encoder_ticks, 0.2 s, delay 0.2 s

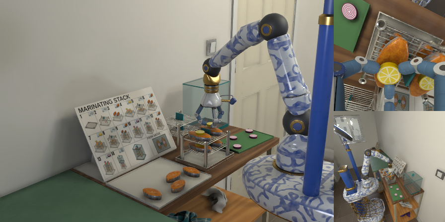R joints -17 14 -21 116 6 52 -90, 442 -13 135, -1 0 -100, 14 99 0, 33, tips 0 -25 132, 21 12 132, -22 12 132. Torso joints 501. Base. Camera -463 1278 704, 63 -71 -30, -75 -66 -1
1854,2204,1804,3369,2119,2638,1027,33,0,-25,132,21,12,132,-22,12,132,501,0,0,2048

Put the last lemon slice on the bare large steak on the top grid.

1854,2211,1808,3383,2123,2617,1027,19,0,-23,131,18,9,130,-18,10,130,501,0,0,2048
